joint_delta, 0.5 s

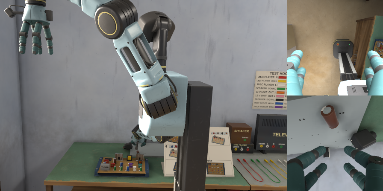R joints -22 -6 60 96 -21 -41 -32, 101 -667 82, -5 -76 -64, 99 -13 9, 32, tips 19 -24 131, 19 24 131, -19 24 131, -19 -24 131. L joints 155 14 -140 56 -28 110 -66, 460 181 708, 0 0 -100, 0 -100 0, 112, tips 19 66 131, 19 -66 131, -19 -66 131, -19 66 131. Torso joints 835. Base. Camera 156 962 702, -5 -98 -17, -100 4 3

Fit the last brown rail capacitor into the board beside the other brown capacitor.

R403481436538610541370501i500500500m500499500r500500500 L499499500497500501499500 B500500500
